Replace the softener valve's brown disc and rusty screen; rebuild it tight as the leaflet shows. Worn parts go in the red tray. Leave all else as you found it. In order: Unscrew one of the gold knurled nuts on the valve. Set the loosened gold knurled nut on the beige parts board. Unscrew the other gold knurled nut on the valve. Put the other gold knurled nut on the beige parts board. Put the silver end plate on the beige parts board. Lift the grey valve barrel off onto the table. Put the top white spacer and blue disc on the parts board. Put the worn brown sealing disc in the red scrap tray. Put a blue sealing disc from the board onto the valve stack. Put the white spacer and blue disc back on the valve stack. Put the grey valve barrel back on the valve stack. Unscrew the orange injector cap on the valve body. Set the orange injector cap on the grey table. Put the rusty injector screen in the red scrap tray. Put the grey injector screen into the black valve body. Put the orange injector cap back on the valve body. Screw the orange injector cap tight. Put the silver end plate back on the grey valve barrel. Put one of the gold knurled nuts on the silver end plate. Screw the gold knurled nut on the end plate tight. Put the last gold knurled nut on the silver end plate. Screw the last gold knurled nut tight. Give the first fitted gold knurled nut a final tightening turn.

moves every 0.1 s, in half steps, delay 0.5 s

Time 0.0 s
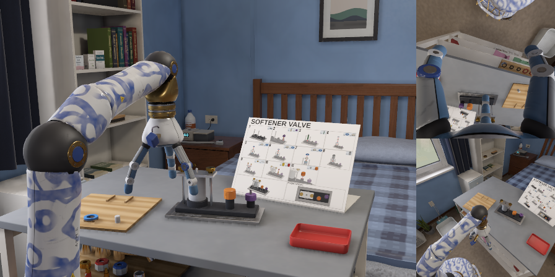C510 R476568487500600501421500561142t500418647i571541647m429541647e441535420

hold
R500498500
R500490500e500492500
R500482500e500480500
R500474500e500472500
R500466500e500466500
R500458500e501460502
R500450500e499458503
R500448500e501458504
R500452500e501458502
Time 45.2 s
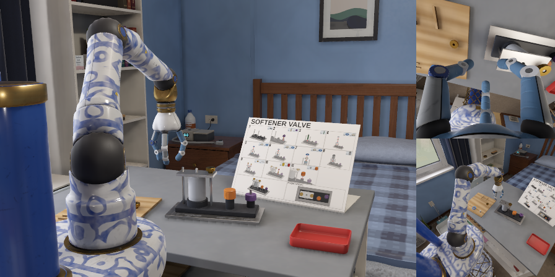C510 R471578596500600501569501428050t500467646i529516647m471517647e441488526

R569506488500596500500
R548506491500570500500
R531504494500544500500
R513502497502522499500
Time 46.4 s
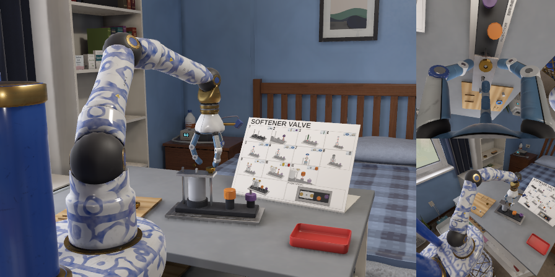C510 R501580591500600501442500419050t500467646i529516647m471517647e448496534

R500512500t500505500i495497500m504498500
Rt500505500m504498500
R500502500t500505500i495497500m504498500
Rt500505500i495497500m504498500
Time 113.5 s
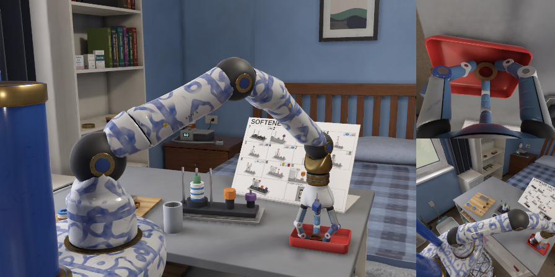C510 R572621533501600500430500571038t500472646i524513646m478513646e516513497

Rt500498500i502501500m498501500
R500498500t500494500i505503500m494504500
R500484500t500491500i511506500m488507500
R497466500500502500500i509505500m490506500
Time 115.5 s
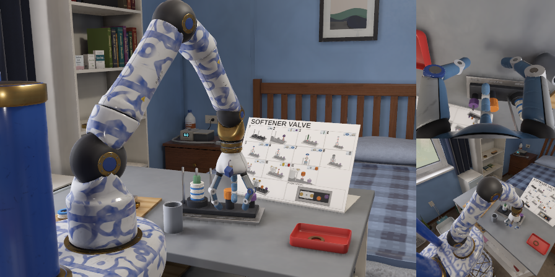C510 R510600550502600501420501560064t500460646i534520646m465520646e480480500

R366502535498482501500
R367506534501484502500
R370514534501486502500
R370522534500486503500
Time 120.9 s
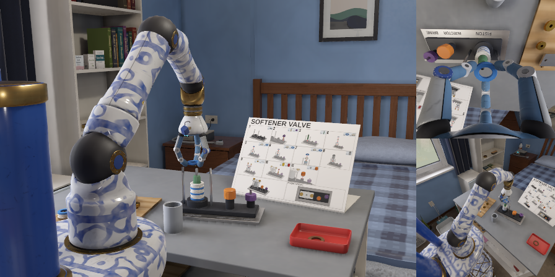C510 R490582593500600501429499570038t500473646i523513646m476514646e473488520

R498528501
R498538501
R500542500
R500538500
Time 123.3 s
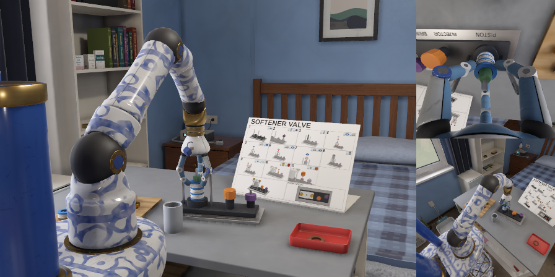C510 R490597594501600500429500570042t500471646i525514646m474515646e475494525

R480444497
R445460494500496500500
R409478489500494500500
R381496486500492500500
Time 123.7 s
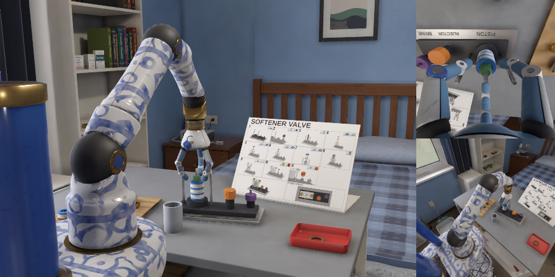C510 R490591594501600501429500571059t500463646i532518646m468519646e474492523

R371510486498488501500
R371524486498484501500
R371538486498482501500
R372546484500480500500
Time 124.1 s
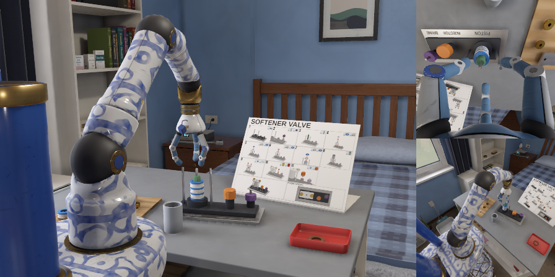C510 R482579593501600501428500569063t500461646i534520646m466520646e467485518

R375552485501476502500
R378552485500474503500
R376552486500474503500
R377554484500476500500
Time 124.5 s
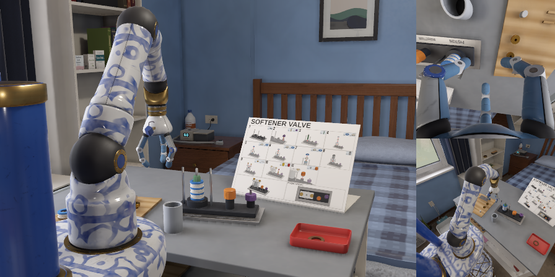C510 R454583590501600501422500562063t500461646i534520646m466520646e457483518

R377554484500478500500
R383550486501482502500
R393546489501484502500
R410538488501486502500
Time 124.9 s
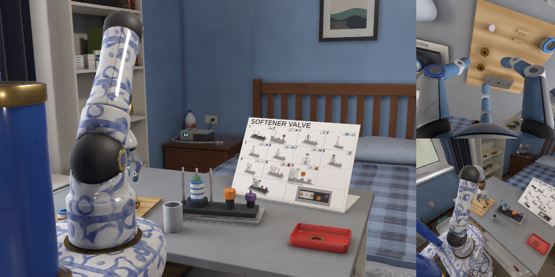C510 R427594587500600500412500547063t500461646i534520646m466520646e448486524

R428530492501490502500
R451520495501494502500
R469512496501496502500
R486506498
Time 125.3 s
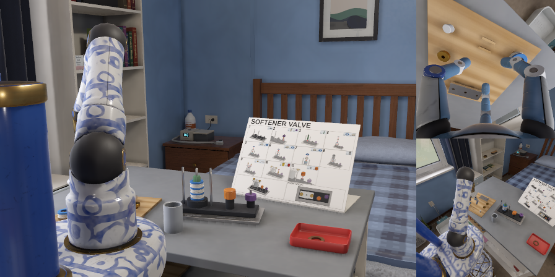C510 R404604584501600500406500535063t500461646i534520646m466520646e438492529

hold
R502500499500500500500
R502498499
R500500500t500502500i498499500m502499500
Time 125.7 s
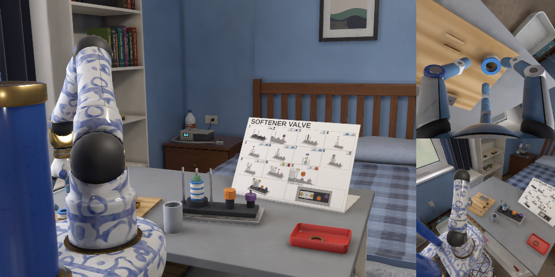C510 R387611582500600501404500527063t500461646i534520646m466520646e428498533

R500508500t500504500i496498500m504498500
R502520499t500504500
R502526499t500504500i496498500m504498500
R500526500t500504500i496498500m504498500
R500520500t500504500i496498500m504498500
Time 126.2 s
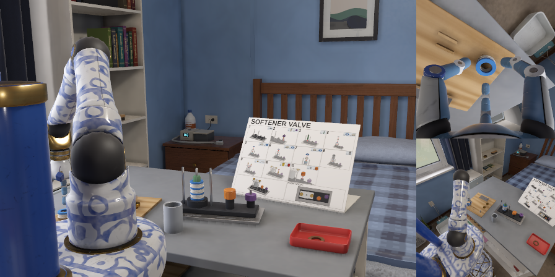C510 R386612582500600501404500526063t500461646i534520646m466520646e428499533

R500514500t500504500i496498500m504498500
Rt500504500i496498500m504498500
R500502500t500504500i496498500m503498500
Rt500504500i496498500m503497500
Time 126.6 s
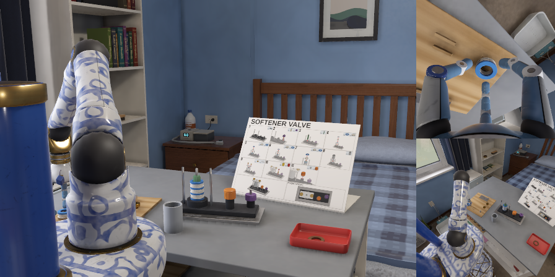C510 R387615582500600501404500526055t500465646i531518646m469518646e428500535

Rt500504500i496498500m504497500
Rt500504500i501500500m499500500
Rt500502499i497498499m503498499
R502498499t500505498i492495497m508496497
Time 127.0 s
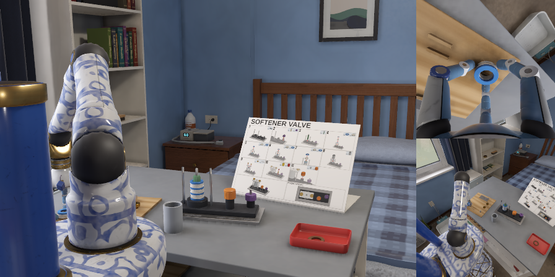C510 R386619582500600501404500526045t500470646i526515646m474516646e427502536

R504484499t500507497i488493495m512493495
R514466502
R543450507500504500500
R576442510499506498500t500508497i490495496m510495496
R604440511497508500500
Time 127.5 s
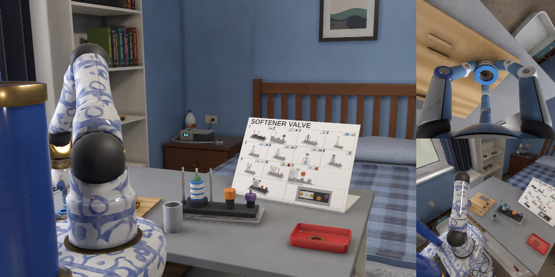C510 R387619582500600501404500526041t500473647i525515647m475515647e427502536

R619442514498512501500
R626446517500516500500
R628446516499518498500
R627446514499520498500
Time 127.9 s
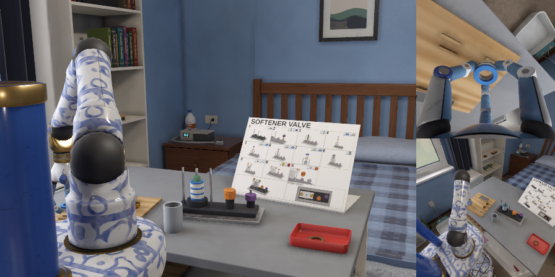C510 R393611583500600501404500528038t500473646i523513646m476513646e433495532

R628446516499524498500
R628448516499526498500
R628448516500526500500
R629450514500524500500
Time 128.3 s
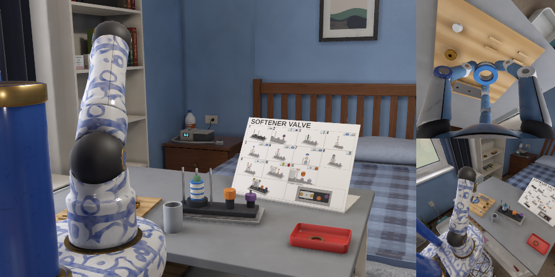C510 R418599586500600501407499537038t500474646i523514646m476514646e448487525

R629456514499522498500
R625474515499518498500
R619492514499516498500
R603504512500514500500
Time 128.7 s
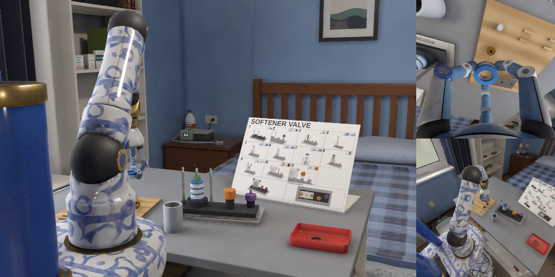C510 R446587589500600501415500553038t500474646i523514646m476514646e458483519

R580510509502510499500
R555510506500506497500
R534506504500504497500
R516504501
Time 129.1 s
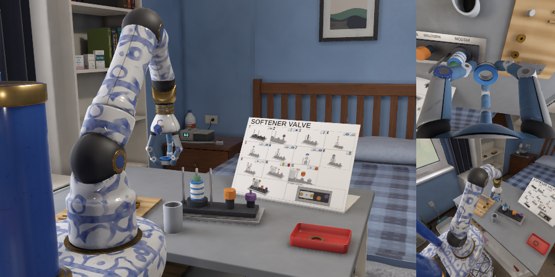C510 R473579592500600500424500565038t500474646i523514646m476514646e467485518

hold
hold
hold
R500516500
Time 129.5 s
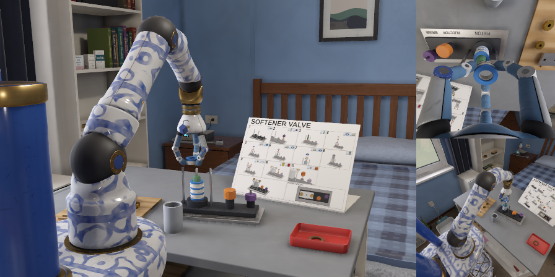C510 R489581594500600500429500570038t500474646i523514646m476514646e473489520

R500532500
R500542500
R500542500501500502500
R500536500
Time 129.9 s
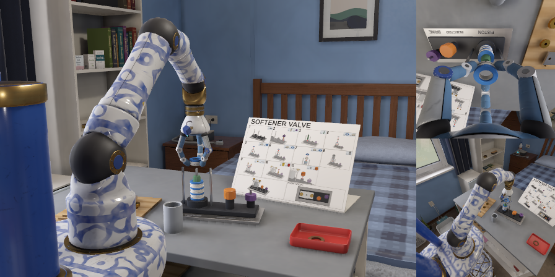C510 R490581594501600500429500571038t500474646i523514646m476514646e473489520

R500528500
R500522500
R499516498
R499508498
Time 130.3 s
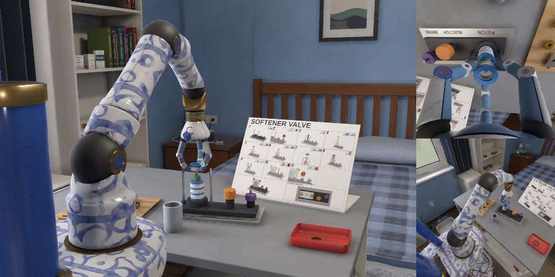C510 R490588594501600500429500571038t500474646i523514646m476514646e474491522

hold
R500500500
hold
Rt500506498i492496497m508497497
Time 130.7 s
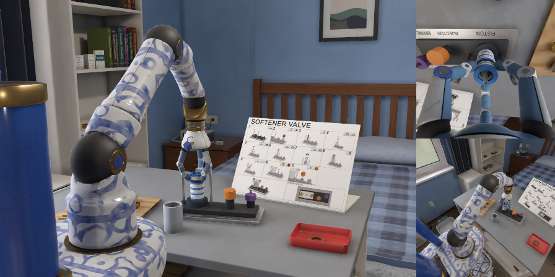C510 R490594594500600501429500571038t500474646i523514646m476514646e475493524

Rt500502499i497499499m503499499
R500500500500498500500t500499500i501500500m499500500
Rt500498500i501500500m499500500
Rt500498500i502501500m498501500
Rt500498500i502501500m498501500
R500496500t500494500i505503500m495503500
R500484500t500489500i510506500m491506500
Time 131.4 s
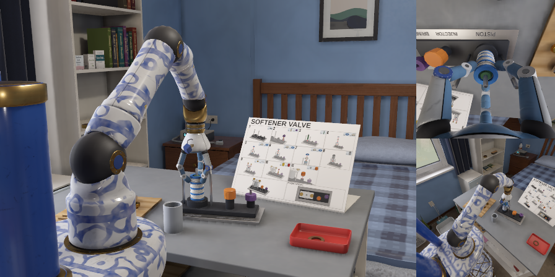C510 R490595594500600501429500570039t500473646i524514646m476514646e475493524

R500470500500502500500t500485500i513508500m487508500
R500456500t500488500m490506500
R499446498
R496444491
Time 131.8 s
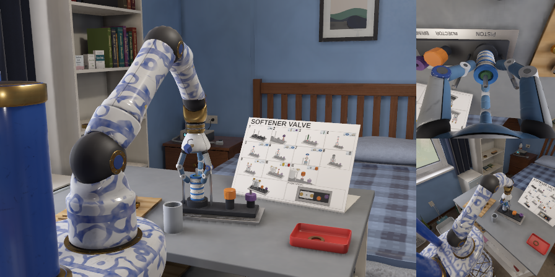C510 R490595594500600501429500570044t500471646i526515646m473515646e475493524

R490448477
R475466448
R462486421
R455514406
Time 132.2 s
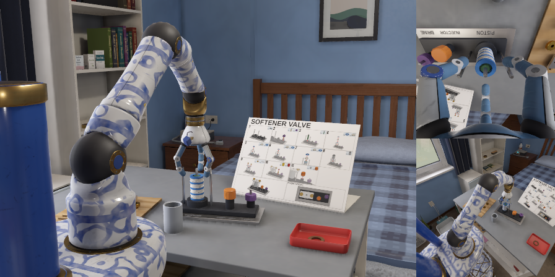C510 R490588594500600501429499571072t500456646i538522646m462522646e474491522

R455540406
R461562419
R469570433
R475564448
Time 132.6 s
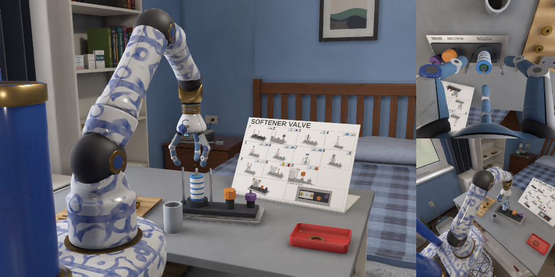C510 R485579584500600501429499571075t500454646i539523646m461523646e469481511

R482550461
R488536474
R492522483
R496510491
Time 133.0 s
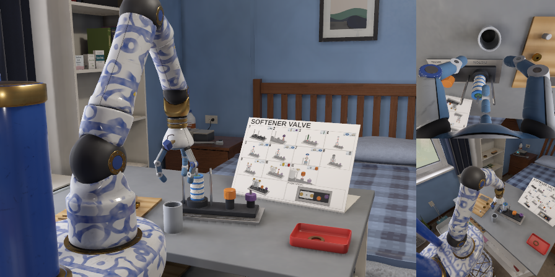C510 R477591566500600501429499571075t500454646i539523646m461523646e465476504

hold
R500500500
hold
R500502500t500502500i498498500m502499500
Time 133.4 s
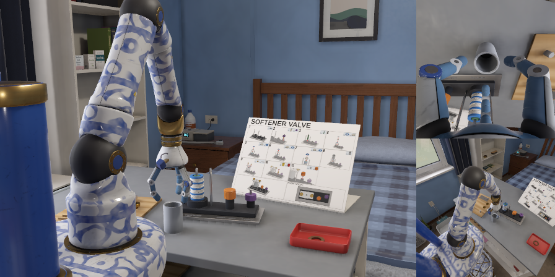C510 R474600560500600501429500571075t500454646i539523646m461523646e465477505

R500512500t500505500i496497500m504498500
R500524500
R500530500t500505500i496498500m504497500
R500530500t500504500i496498500m504497500
R500524500t500504500i496498500m504498500
R500516500t500504500i496498500m504498500
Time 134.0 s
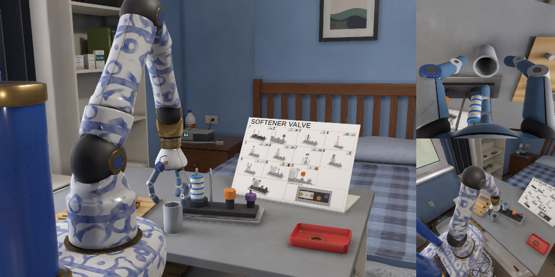C510 R474600560500600501429500571074t500455646i539522646m461523646e466477506

R500508500t500504500i496498500m504498500
R500504500t500504500i496498500m504498500
R500500500500502500500t500504500i496498500m504498500
Rt500504500i501500500m504498500
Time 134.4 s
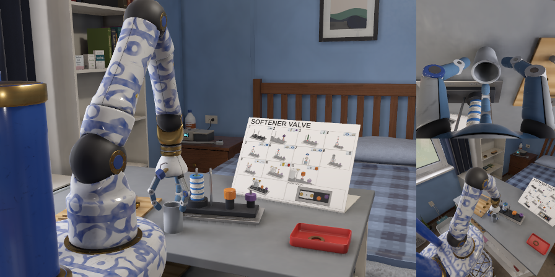C510 R474607560500600501429500571063t500461646i534520646m466520646e467480510

Rt500502499i497498499m503498499
Rt500507498i490494497m510494497
R500498500t500512496i483490494m515490494
R500484500t500513496i483490494m516490494
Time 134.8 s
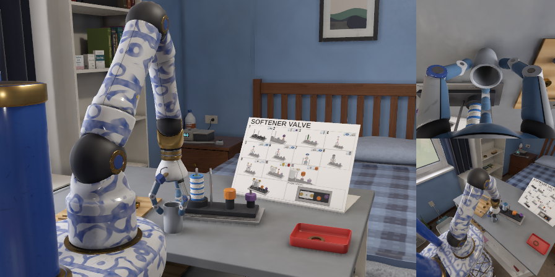C510 R474609560500600501429500571054t500466646i530518646m470518646e467481511

R501464502i484491494
R504440509m515492494
R510420523
R520402540
R527392555
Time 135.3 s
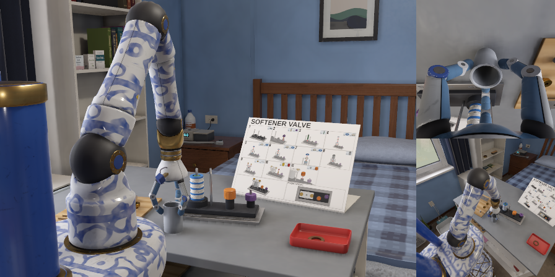C510 R474608560500600501430500571051t500467646i529517646m471517646e467481511

R531396564
R532406568
R534426574
R538450579
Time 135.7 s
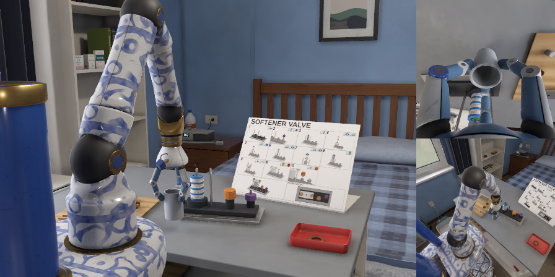C510 R475594563500600501430500571050t500467646i529517646m472516646e464475503

R538476576
R533494566
R522502546
R515504529
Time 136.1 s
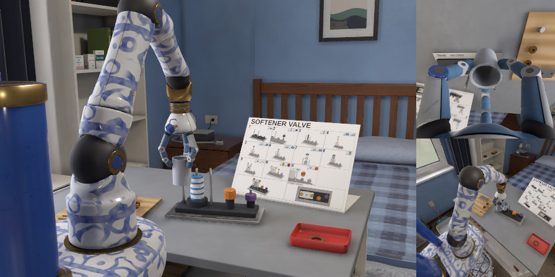C510 R482572576500600501430500571050t500467646i529517646m472516646e466477505

R508502514
hold
hold
hold
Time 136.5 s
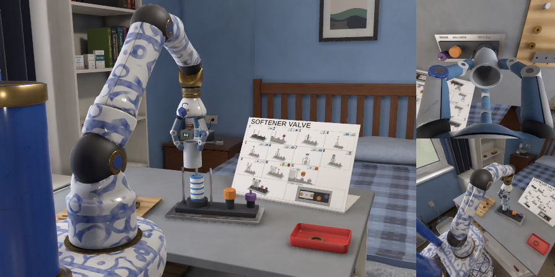C510 R489567591500600500430500571050t500467646i529517646m472516646e471485515

R500514500
R500528500
R499536498
R499534498
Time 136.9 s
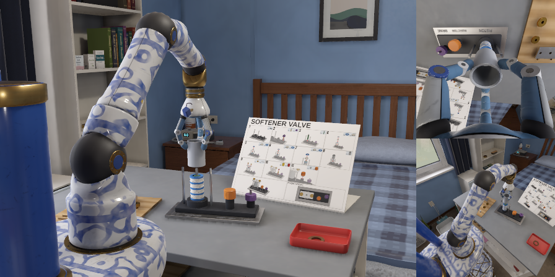C510 R490568594500600500430500571050t500467646i529517646m472516646e471486517

R500530500
R500526500
R500534500
R500544500
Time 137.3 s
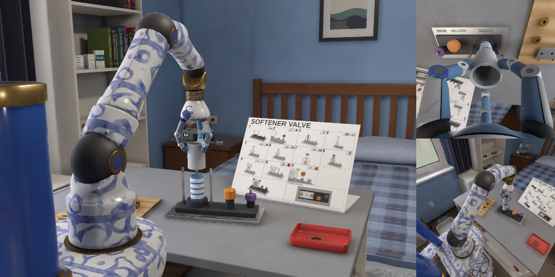C510 R490572594500600500430500571050t500467646i529517646m472516646e472487518

R500552500499498498500
R500552500
R499548498
R499540498
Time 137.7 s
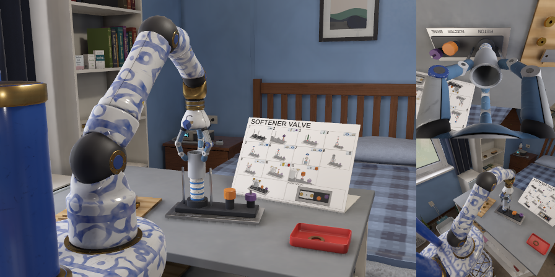C510 R490579594500600501430500571050t500467646i529517646m472516646e473489520

R500528500
R500518500i485490494m515492495
hold
hold
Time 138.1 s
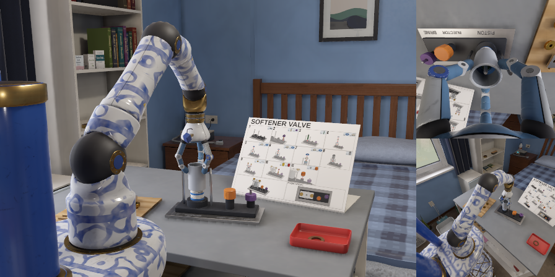C510 R490590594501600500429501571050t500467646i529517646m472516646e474492523

R500500500
hold
hold
hold
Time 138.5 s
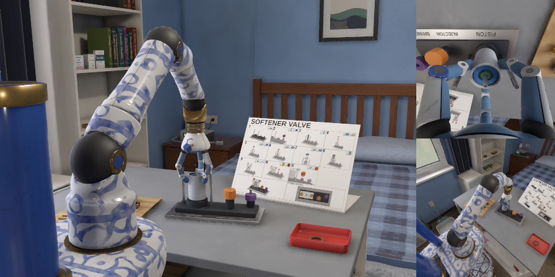C510 R490596594501600500429501571050t500467646i529516646m472516646e475494524

Rt500506498i492495498m508496498
R500500500500498500500t500501500i499500500m501500500
Rt500499500i501500500m499500500
Rt500498500i501501500m499501500
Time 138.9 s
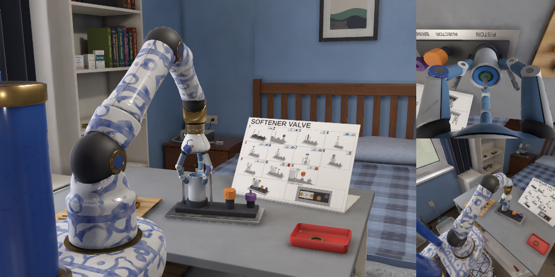C510 R490596594501600500429500571050t500467646i529516646m472516646e475494524

Rt500498500i502501500m498501500
R500498500t500497500i502501500m498501500
R500484500501502502500t500497500i503501500m497502500
R500466500i502501500
R500452497i502501500m498501500
R500446500t500499500i501501500
R500452500500502500500i501501500m499501500
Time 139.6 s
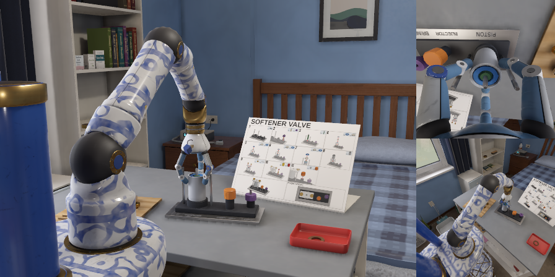C510 R490596594501600500429500570056t500464646i531518646m470518646e475494524

R503462500500508500500
R508472497500520500500
R514476495500534500500
R520482493500554500500
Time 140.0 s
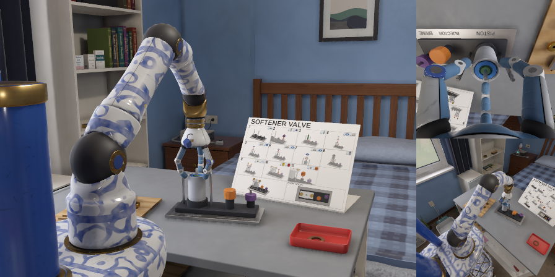C510 R490588594500600501429499571061t500461646i534519646m467519646e474491521

R522490493500572500500
R524496492500590500500
R526498491500602500500
R526498491500608500500
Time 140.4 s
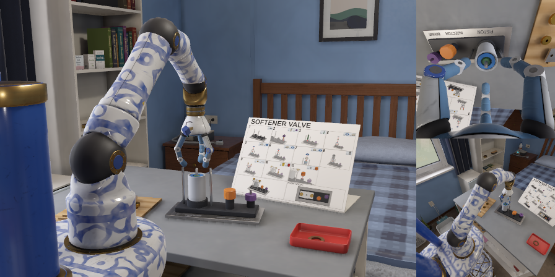C510 R491581594500600501434499576062t500461646i534519646m466520646e473489520

R527500489500610500500
R526502491500612500500
R526504491500612500500
R526504491500612500500
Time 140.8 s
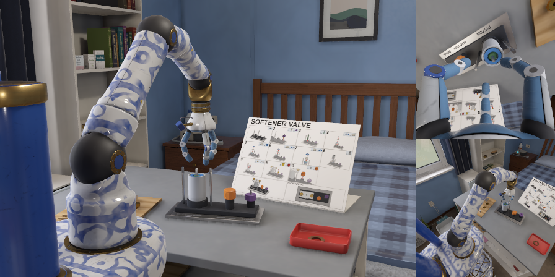C510 R496579592501600501490499599063t500461646i534519646m466520646e470487519

R526504491500612500500
R526504491500612500500
R526504491500612500500
R526506491502612499500
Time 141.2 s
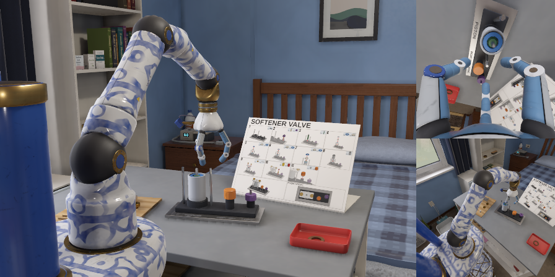C510 R501579590500600501558499581063t500461646i534519646m466520646e469488521

R524508489502612499500
R523512490500612500500
R521514491500610500500
R520516493500610500500
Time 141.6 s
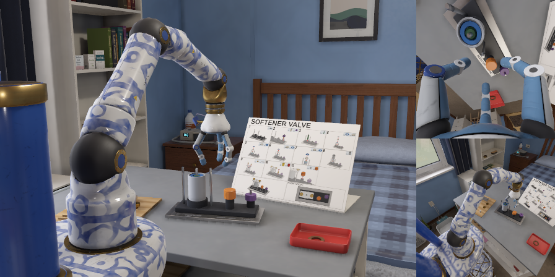C510 R507580588500600500600500500063t500461646i534519646m466520646e466489524

R515520493500610500500
R512522496499606498500
R509526498499596498500
R506526498502578499500
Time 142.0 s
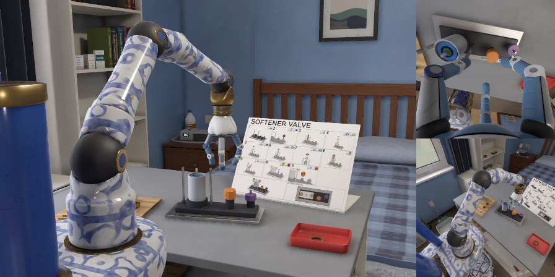C510 R512582586500600501567501426063t500461646i534519646m466520646e464492527

R503526498502560499500
R503526498500542500500
R502528499500524500500
R500526500500510500500
